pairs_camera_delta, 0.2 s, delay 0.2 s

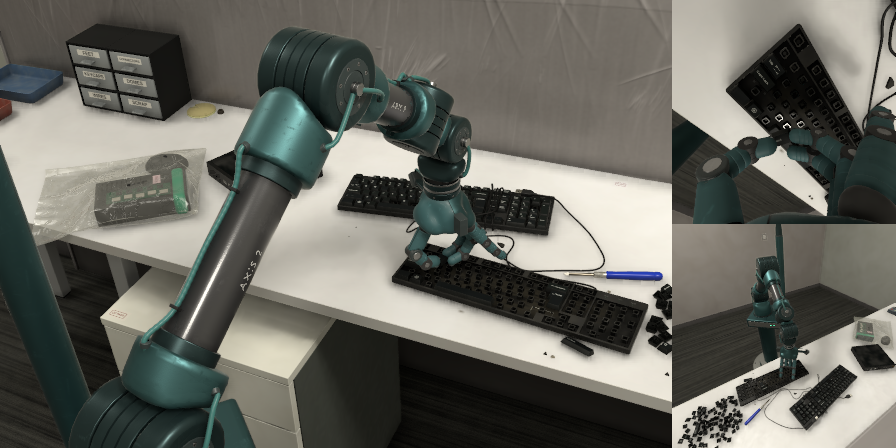R 184 65 1410, 9 81 57, 91 -30 28, 11, tips 0 -18 129, 35 97 134, 12 14 131, -12 11 130, -35 94 136. Camera 942, -8 -81 -58

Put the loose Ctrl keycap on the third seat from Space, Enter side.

position x=+51 y=+23 z=-34 rotation rx=+3.1 ry=+31.0 rz=+21.2 grip=-3 thumb thumb_x=+0 thumb_y=+1 thumb_z=-1 index index_x=+0 index_y=+2 index_z=-1 middle middle_x=+0 middle_y=-3 middle_z=-1 ring ring_x=+0 ring_y=+0 ring_z=+0 little little_x=+0 little_y=+5 little_z=-4
